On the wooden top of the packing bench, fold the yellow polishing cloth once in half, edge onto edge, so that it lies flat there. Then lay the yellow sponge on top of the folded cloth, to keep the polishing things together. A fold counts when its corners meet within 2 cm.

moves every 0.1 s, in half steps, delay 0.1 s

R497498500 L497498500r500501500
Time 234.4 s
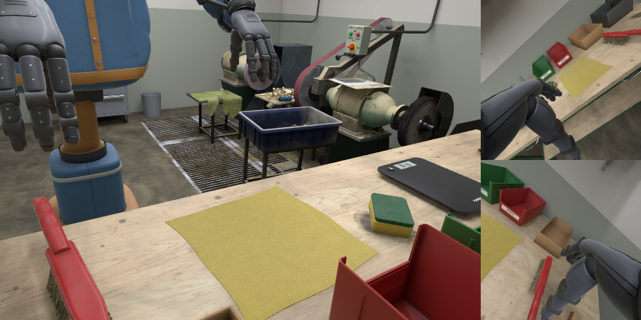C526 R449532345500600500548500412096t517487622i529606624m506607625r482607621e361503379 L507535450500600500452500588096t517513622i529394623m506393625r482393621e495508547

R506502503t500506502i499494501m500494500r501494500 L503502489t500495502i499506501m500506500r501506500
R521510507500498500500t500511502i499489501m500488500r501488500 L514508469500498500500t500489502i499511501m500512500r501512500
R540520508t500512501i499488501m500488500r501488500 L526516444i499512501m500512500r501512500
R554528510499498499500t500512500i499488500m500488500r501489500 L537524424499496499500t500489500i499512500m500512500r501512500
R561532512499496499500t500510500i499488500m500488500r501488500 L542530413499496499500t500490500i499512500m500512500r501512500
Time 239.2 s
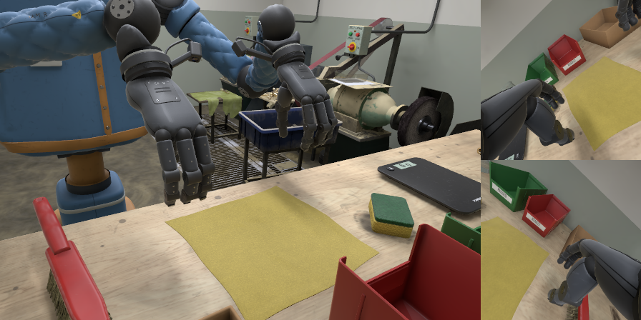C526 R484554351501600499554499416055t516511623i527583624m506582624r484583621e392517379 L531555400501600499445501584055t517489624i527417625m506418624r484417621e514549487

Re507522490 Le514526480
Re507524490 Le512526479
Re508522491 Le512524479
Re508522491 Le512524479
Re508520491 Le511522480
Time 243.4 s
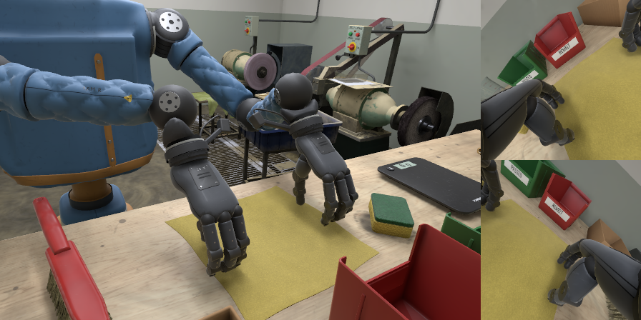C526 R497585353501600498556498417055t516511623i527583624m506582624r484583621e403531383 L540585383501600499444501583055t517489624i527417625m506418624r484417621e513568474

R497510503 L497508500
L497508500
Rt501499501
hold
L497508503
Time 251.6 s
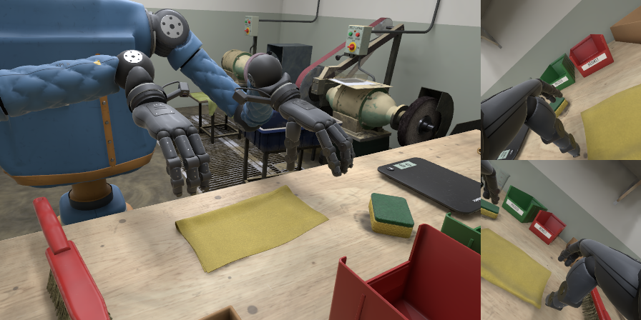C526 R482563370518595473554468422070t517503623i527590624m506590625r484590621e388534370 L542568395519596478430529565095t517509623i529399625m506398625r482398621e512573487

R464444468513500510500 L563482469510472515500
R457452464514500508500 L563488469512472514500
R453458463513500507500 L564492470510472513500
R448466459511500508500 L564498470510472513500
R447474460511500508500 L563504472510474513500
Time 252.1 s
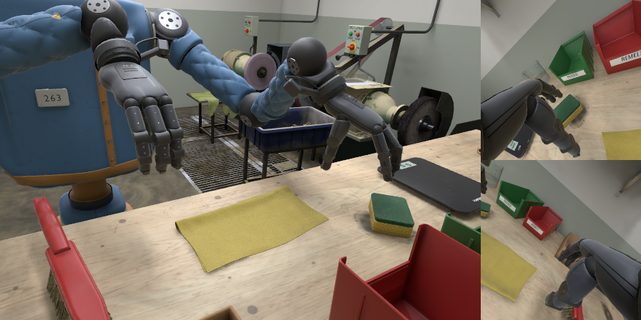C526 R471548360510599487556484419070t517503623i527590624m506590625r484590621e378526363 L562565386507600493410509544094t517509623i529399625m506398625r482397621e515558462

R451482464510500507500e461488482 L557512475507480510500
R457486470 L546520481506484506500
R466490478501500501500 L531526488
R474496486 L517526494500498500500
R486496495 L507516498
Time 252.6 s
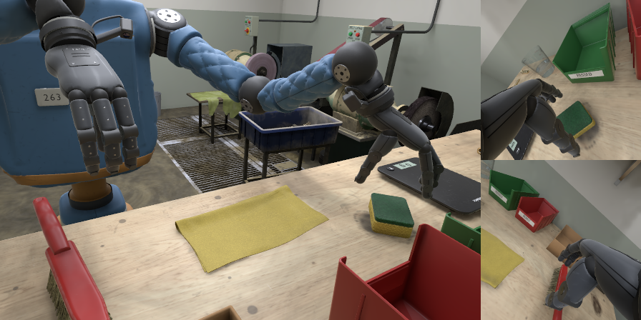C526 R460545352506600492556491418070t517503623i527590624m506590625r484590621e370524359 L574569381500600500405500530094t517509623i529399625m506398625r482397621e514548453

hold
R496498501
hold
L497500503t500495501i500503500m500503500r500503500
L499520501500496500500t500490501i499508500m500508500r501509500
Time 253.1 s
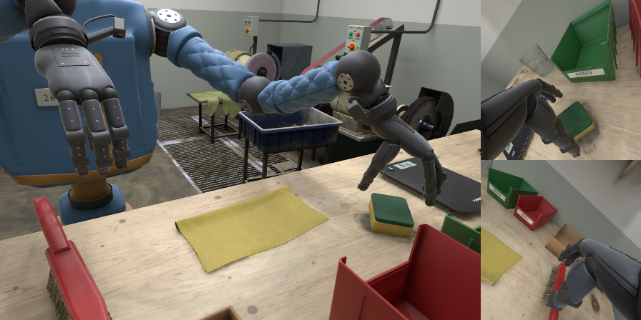C526 R459545351505600493556491418070t517503623i527590624m506590625r484590621e369524359 L575572380500600500405500530094t517509623i529399625m506398625r482397621e514549453

L500538503500490500500t499487500i499511500m500512500r501512500
L499544501t499490500i499511500m500512500r501512500
L497538503t500491499i499511499m500512500r501512500
L497528503t500499500i500499500m500501500r501506500
L497520503t500494500i500502500m500501500r500505500
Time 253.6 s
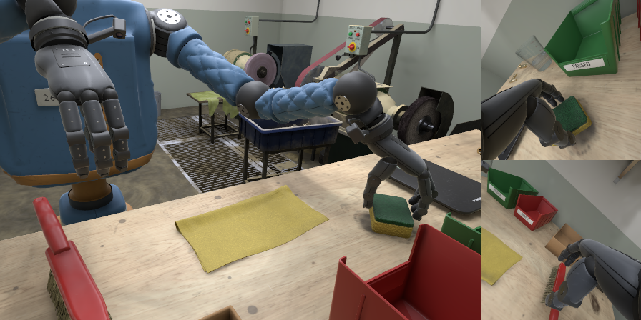C526 R459545351505600493556491418070t517503623i527590624m506590625r484590621e369524359 L576581381499600500403499526064t517494624i527414625m506413625r484413621e513552453

L496512501t500489500i500505500m500503500r500504500
Lt501484499i499509500m500506500
Lr500503500
Lt501488498i499508499m500506499r500505500
Lt500489498i499508499m500506499r501506500
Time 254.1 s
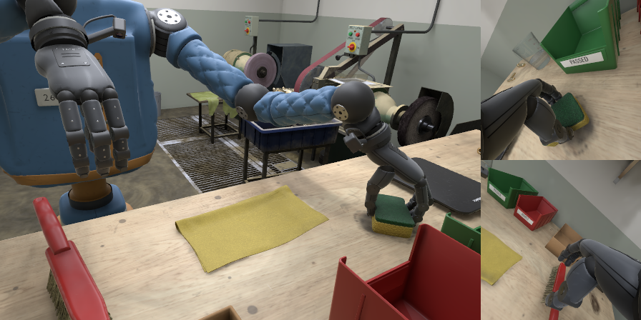C526 R459545351505600493556491418070t517503623i527590624m506590625r484590621e369524359 L576584381500600500403500526051t517485624i527418625m506417625r484418621e512553453

Lt500493499r501507500
Lt500496500i500505500m500504500r501506500
Lt500497500i500503500r501506500
Lt500498500
Lt500498500i500502500
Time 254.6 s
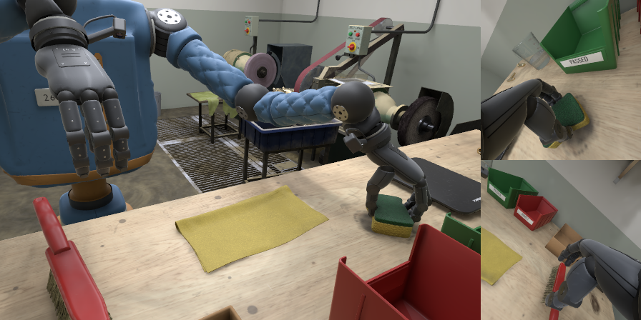C526 R459545351505600493556491418070t517503623i527590624m506590625r484590621e369524359 L576584381500600500404500526046t517483623i526421625m506421624r485423621e512553453

Lt500498500m500501500
L496496501
L496486501t500497500i500502500
L496472501
L499456501i500501500
L499446501t500496500
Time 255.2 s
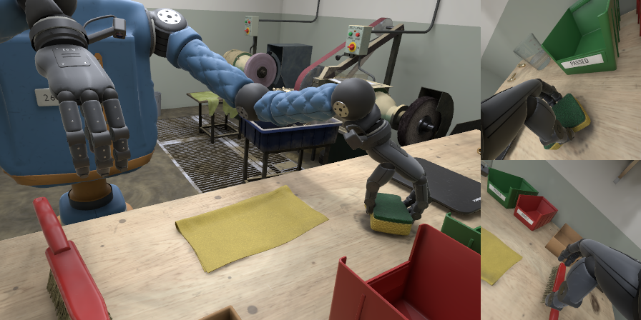C526 R459545351505600493556491418070t517503623i527590624m506590625r484590621e369524359 L576581380500600500404500526050t517487624i527421625m506421625r485425621e513552453

L497450503
L497462503
L497478503
hold
hold
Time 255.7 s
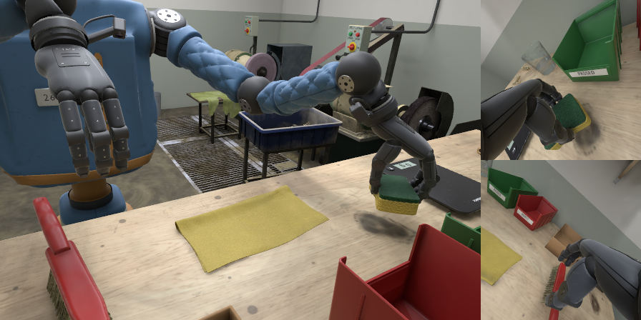C526 R459545351505600493556491418070t517503623i527590624m506590625r484590621e369524359 L576572381500600500403500526051t517488624i527420625m506421625r485425621e514548452

hold
L476492499501506499500
L450488497501514499500e500520514
L425486494500524500500
L412486493500530500500
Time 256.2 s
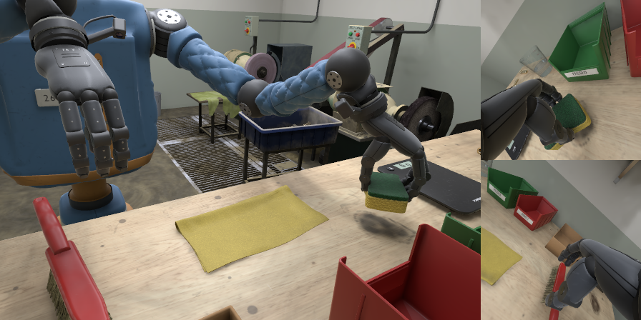C526 R459545351505600493556491418070t517503623i527590624m506590625r484590621e369525359 L569570380500600501406500533051t517488624i527420625m506421625r485425621e514551453

L405486492499532501500
L402490492499532501500
L401494493500532500500
L399498492501532501500
L402500492501532501500
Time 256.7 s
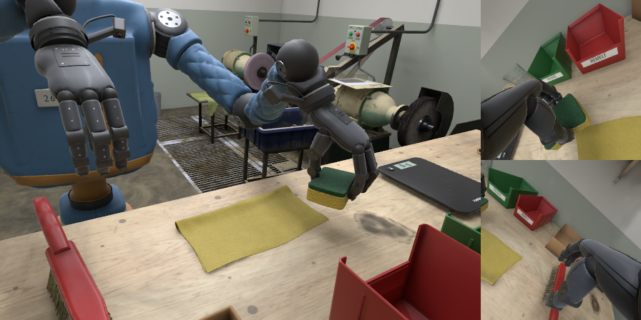C526 R459545351505600493556491418070t517503623i527590624m506590625r484590621e369525359 L544568378501600500420501559051t517488624i527420625m506421625r485425621e511560458

L405504492500530500500
L405514492500530500500
L409522493501528501500
L425532494500516503500
L446538495
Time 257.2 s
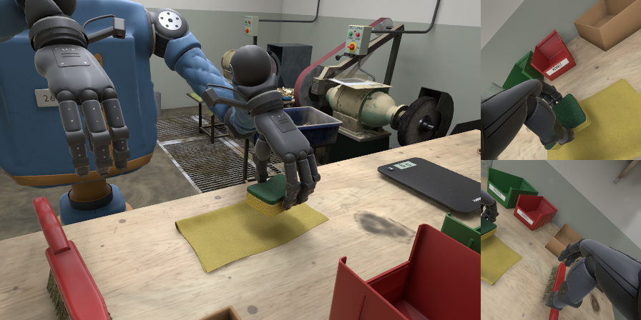C526 R459545351505600493556491418070t517503623i527590624m506590625r484590621e369525359 L519573376501600500438500579051t517488624i527420625m506421625r485425621e506568459

L466538498
L483532500500500500500
L493526502
L499518501
hold
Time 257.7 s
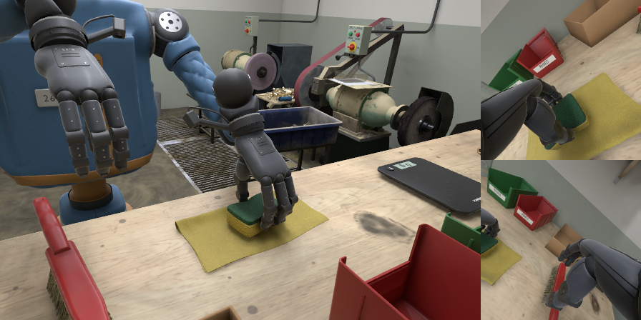C526 R459545351505600493556491418070t517503623i527590624m506590625r484590621e369525359 L513582375500600500439500579051t517488624i527420625m506421625r485425621e501574461

hold
hold
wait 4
L500496503t499498500i500500501m500499500r500500501
Lt499507501i501491501m500490501r499489501
L499494501t500516500i501486500m500481500r498480500
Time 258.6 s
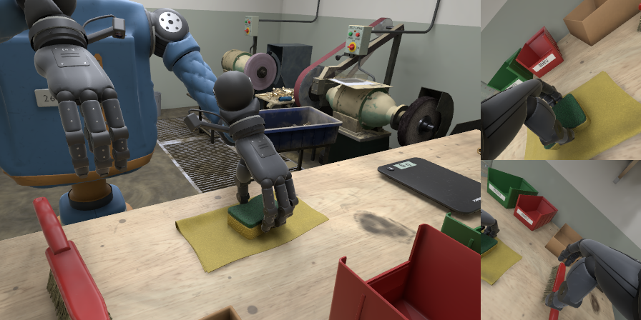C526 R459545351505600493556491418070t517503623i527590624m506590625r484590621e369525359 L513583375500600500439500579053t517489624i527419625m506420625r485423622e501574462

L497490500t500517499i501484499m500480499r498479499
L497480500t500513498i501489499m500487499r499484499
L499466501t500506499i501493499r499492499
L501448504
L504432507i500498500
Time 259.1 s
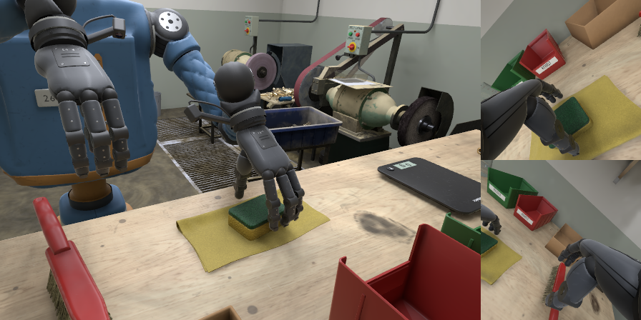C526 R459545351505600493556491418070t517503623i527590624m506590625r484590621e369525359 L513578375500600500439500579093t517508623i528400625m506398625r483399621e502573460

L512422511
L519418515e525454480
L527418521
L533424526
L532444525
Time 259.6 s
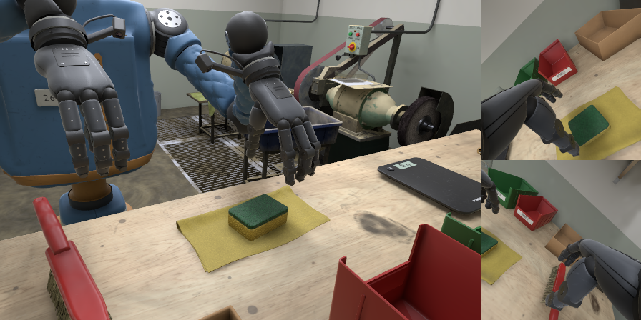C526 R459545351505600493556491418070t517503623i527590624m506590625r484590621e369524359 L519557379500600500439500579093t517508623i529399625m506398625r482398621e508563455

L526462519
L513480512
L501492504
hold
hold
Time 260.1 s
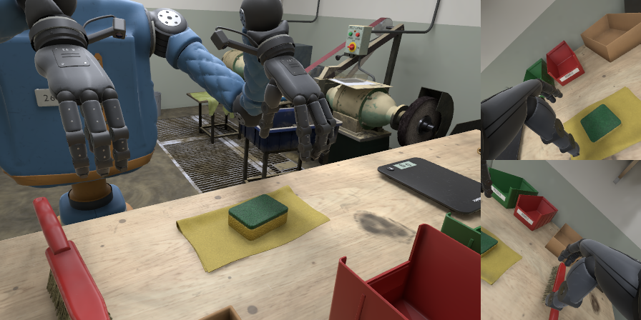C526 R459545351505600493556491418070t517503623i527590624m506590625r484590621e369525359 L523551382500600500439500579093t517508623i529399625m506398624r482398621e511558455

hold
hold
hold
hold
hold
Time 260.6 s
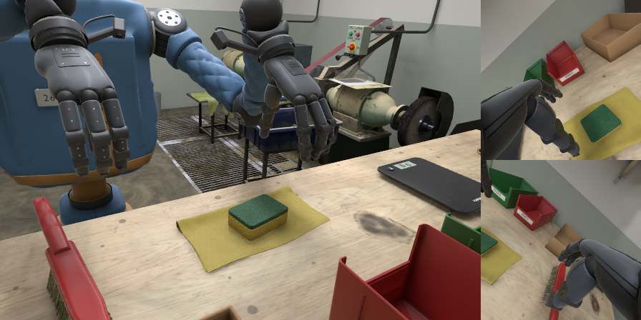C526 R459545351505600493556491418070t517503623i527590624m506590625r484590621e369525359 L523551382500600500439500579093t517508623i529399625m506398625r482398621e511558455

done
